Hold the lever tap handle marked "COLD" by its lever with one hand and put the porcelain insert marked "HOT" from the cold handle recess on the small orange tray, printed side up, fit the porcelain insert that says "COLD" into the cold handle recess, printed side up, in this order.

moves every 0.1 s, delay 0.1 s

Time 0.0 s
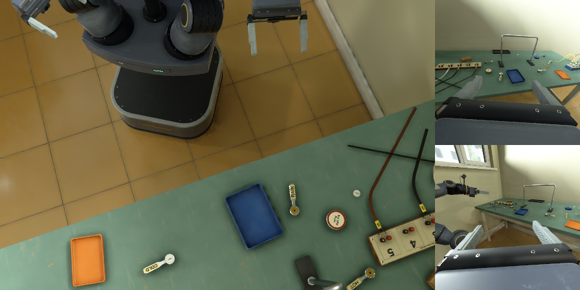C574 R406716393585510448448499414110e363702500 L536711365508527404400500492110e492705488

hold
B502499502
B509496506
B518492512
B527488519
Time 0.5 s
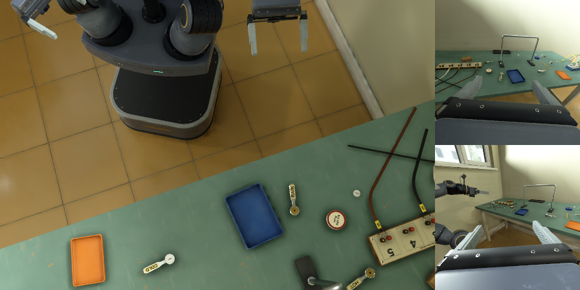C574 R405716389586510450450499414110e360702496 L536711364510527404401500490110e490705486

B535484525
B543481531
B549478535
B554476539
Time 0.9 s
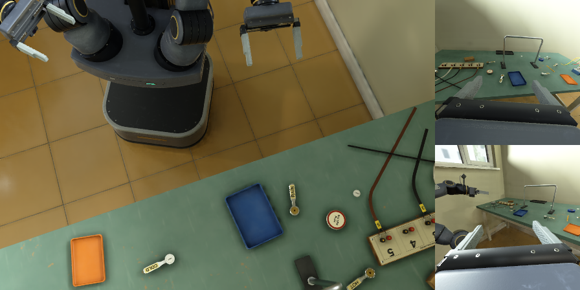C574 R400716371590510457457499410110e347702473 L532711357518527405402500482110e476705475

B560474543
B563473545
B566472546
R500500499 L500500499 B566471547
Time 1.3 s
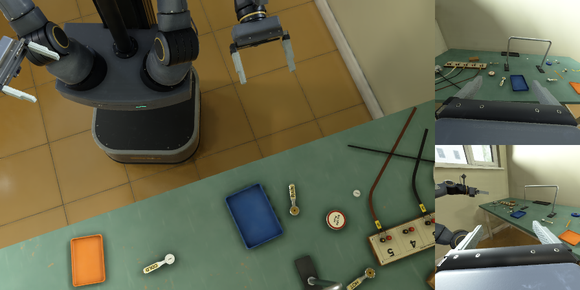C574 R395716343595510469469499405110e329702438 L528711346530527408405500469110e457705456

B565472546
B565472546
B562474544
B557475541
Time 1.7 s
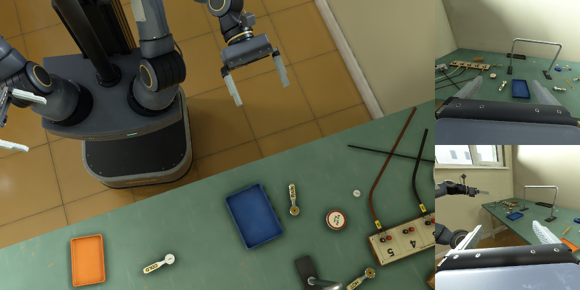C574 R394716313598510482482499402110e316702399 L525711334542527413410500457110e441705434

B551478537
B545480532
B537484526
B529487521
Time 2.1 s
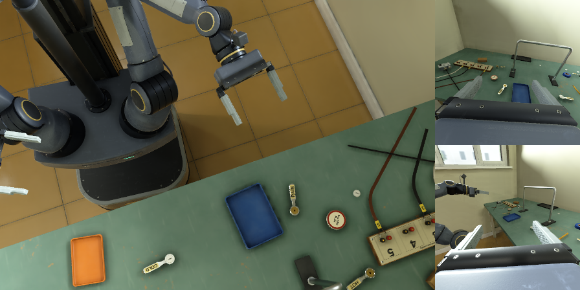C574 R396716292599510491491499400110e310702370 L525711326550527417414500448110e431705417

B520491515
B511495508
hold
hold
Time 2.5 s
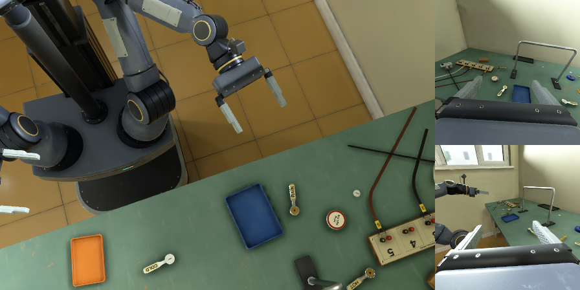C574 R397716286599510494494499400110e309702362 L525711323552527419416500446110e429705412

hold
hold
hold
R502500495500499502500 L499501493502502500500
R505501491500498504500 L498503486504505500500
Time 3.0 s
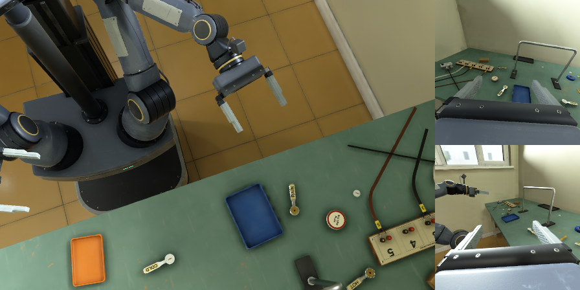C574 R397716286599511494495499400110e310702361 L525711323551527419415500447110e429705412

R509502484500497506500 L497506476506510500500
R512504479500496508500 L495508469507513500500
R517506474499495510500 L492510463508515500500
R520509470499494511500 L489511460509516500500
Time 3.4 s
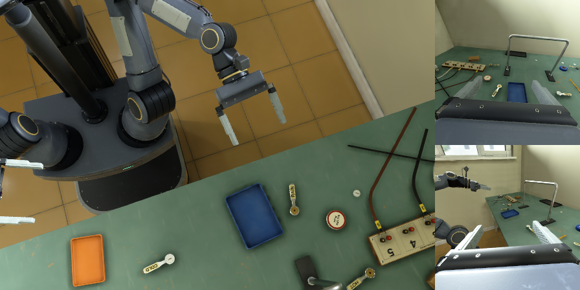C574 R402718278598522500500498400110e313695349 L523714311537536414408505462110e440700410

R523511468499494512500 L487512459508517500500
R525513470499494512460 L486513461508518500460
R525515473498493511460 L484512463507518499460
R526517474498493511460 L482512464506518500460
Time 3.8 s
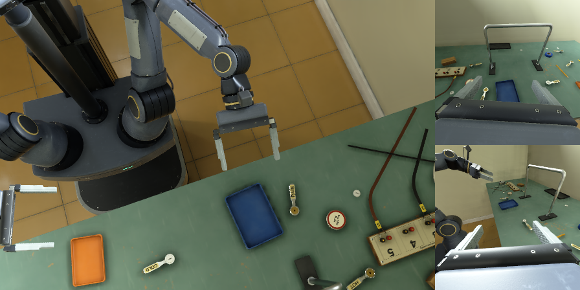C574 R412723266592538509511497401110e322688329 L517720294515546412401508487110e455695403

R527519474498494511500 L479513463505519500500
R528520476498494510460 L478513465505519500500
R527521479498494510460 L476513467504519500460
R527522481498494510464 L475513468504519501460
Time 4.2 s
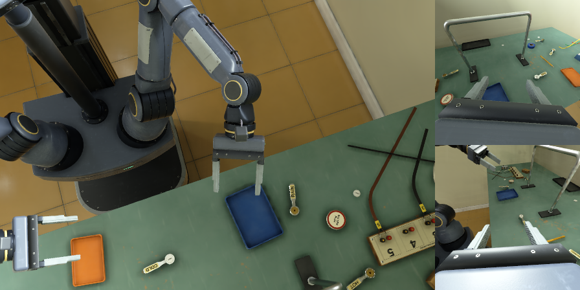C574 R423732255584552516521497402062e333686311 L508725280491552415401508515069e467691393

R528523482498494509500 L473513469503519501460
R528525484498494509500 L472513470502519501469
R527526486498494509500 L471512472501519501500
R527526487497494508500 L470512474501519502500
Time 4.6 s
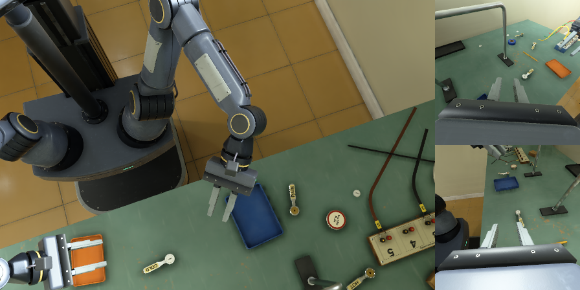C574 R435742248574563522530499405040e346688297 L496731267468555423409506542023e475688379

R528527489497494508500 L468512476501519502500
R527529490497494508500 L467512476500519503500
R525529492498494508500 L467512478499519503500
R524528493498495507500 L467512480499519504500
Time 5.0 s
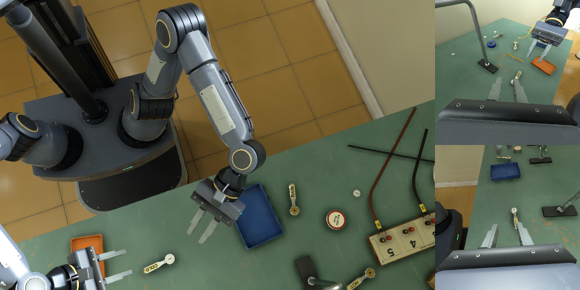C574 R447754244564572526539499408040e360694286 L483737256446554435424502565023e479687362

R521525495498496506500 L468510483498517504500
R517520497498496504500 L471509486498515504500
R512514499498497503500 L478506491498511503500
R508509500499498502500 L485504494499507502500
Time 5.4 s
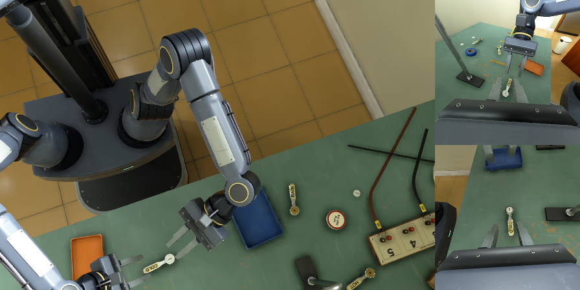C574 R454764242557577528545500410040e369698281 L472741250431550448440500580023e482688349

R503504500 L492501498499504501500
R500502500 L496500499
hold
hold
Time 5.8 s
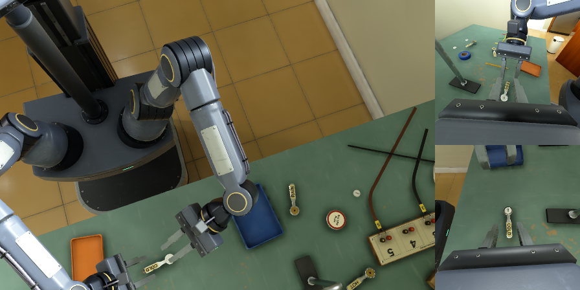C574 R455765242556578529545500411040e371699280 L470741249428549450443500582023e482688347

hold
hold
hold
R499498501 L499499502
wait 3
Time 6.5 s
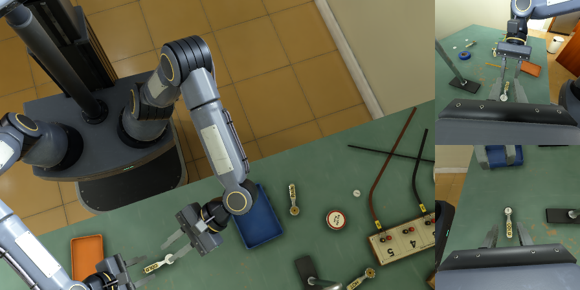C574 R455765242556578529545500411040e371699281 L470741249429549450443500582023e482688347

R500506501499501500500
R502513501
R503518502500502500500
R503518501500502500500
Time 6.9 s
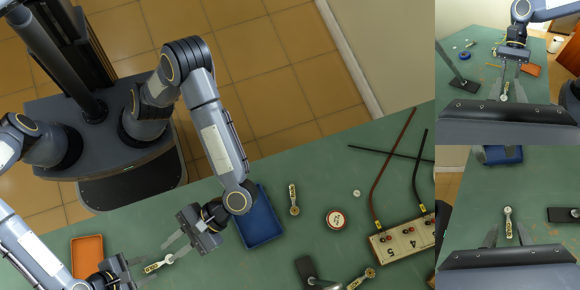C574 R456769242556578527544500410040e372700280 L470741249429549450443500582023e482688347

R501517501
R500514501
R500508501
R500503501
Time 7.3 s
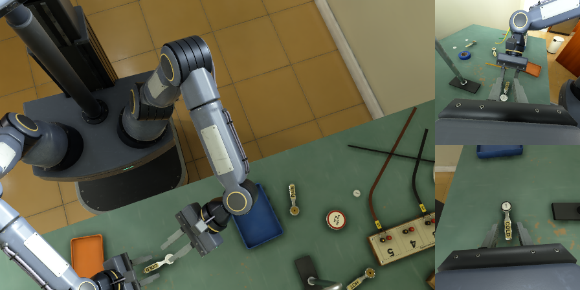C574 R457775242556578527543500410040e372701279 L470741249429549450443500582023e482688347

hold
R499499501500500500460
hold
hold
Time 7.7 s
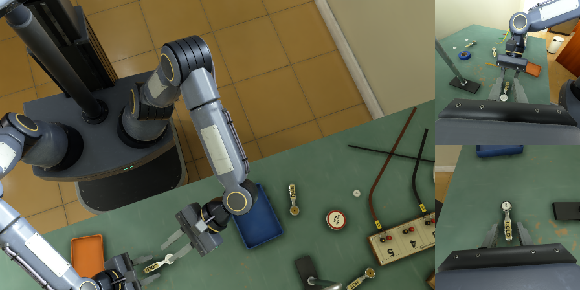C574 R457775242556578527543500410033e372701279 L470741249429549450443500582023e482688347

hold
hold
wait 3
R499496501501500498500 L498501500
R500492501502500496500 L496502499
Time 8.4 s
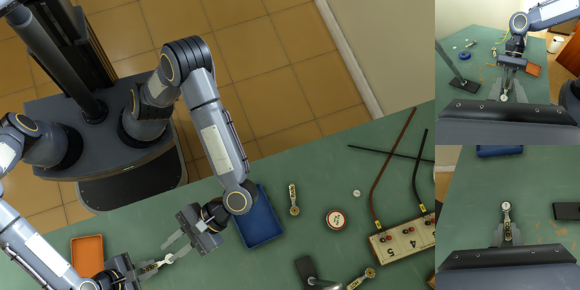C574 R457775242556578527543500410014e372701278 L470741249429549450443500582023e482688347

R500489501505500493500 L495505498500501500500
R500489501507500490500 L495506497
R499489500508500488500 L494509496
R499488500508500487500 L492510495500501500500
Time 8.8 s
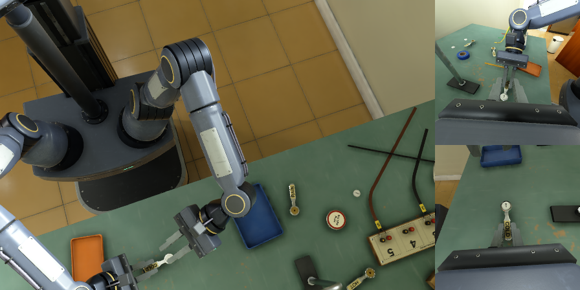C574 R457772242564570532543502410014e368702275 L468744248428549450443500582023e482688345

R499488501508500487500 L492510495
R499489501508500487500 L493510495500501500500
R499489501508500488500 L494508497
R498489500508500489500 L495507497
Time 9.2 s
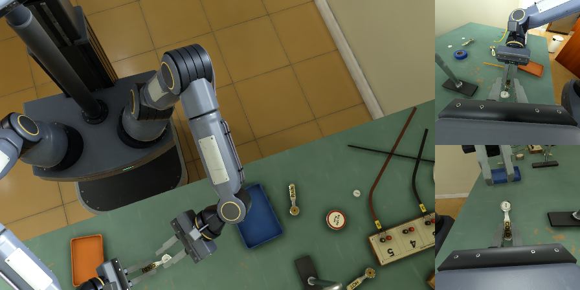C574 R457767242575553539543504410014e362705271 L465748246427549451444500583023e482689342

R498491500506500491500 L496504498
R499495500504500494500 L497503499
hold
R500498501 L499500500500501500500
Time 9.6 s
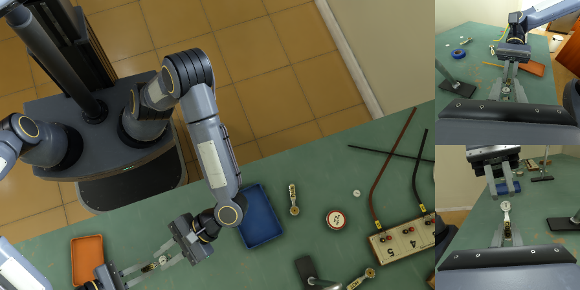C574 R457764242581541543544507410014e360708269 L464750245427549451444500583023e482689341

R500498501500500499500
hold
hold
R499499501
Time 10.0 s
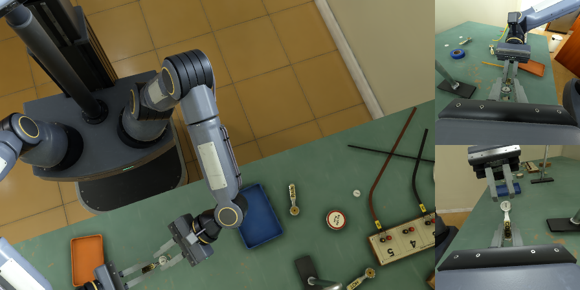C574 R457764242581540543544507410014e360708268 L464750245427549452445500584023e483689340

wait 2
L498503500
L497506499e497500494
L497508498
L498508499
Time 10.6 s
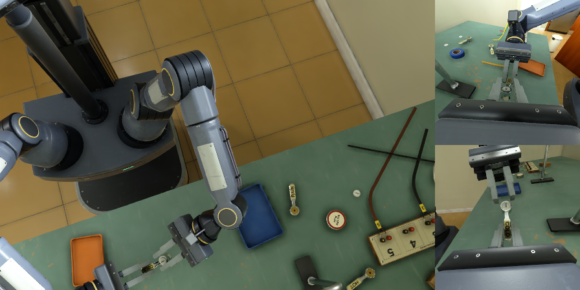C574 R457764242581540543544507410014e360708269 L463752244427549452445500584023e482690338

L500507500
L500504501
hold
hold
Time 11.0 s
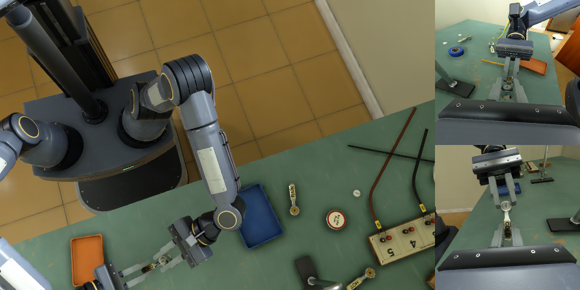C574 R457764242581540543544507410014e360708268 L463755244427548452445500584023e482690337

hold
L500500501
hold
L500500501
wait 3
L499500501500499500495
hold
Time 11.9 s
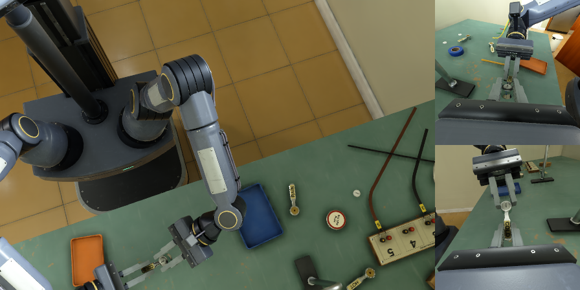C574 R457764242581541543544507410014e360708269 L464755244427548452445500583023e482690338

hold
hold
hold
L500500501500500500497
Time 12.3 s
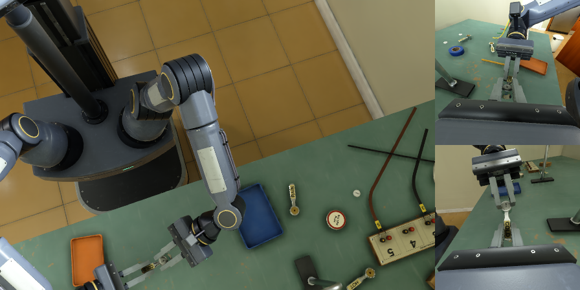C574 R457764242581541543544507410014e360708269 L464755244427548452444500583019e482690338

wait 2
L500499501500500499496
L500499501500500499509
hold
L499500501500500500500
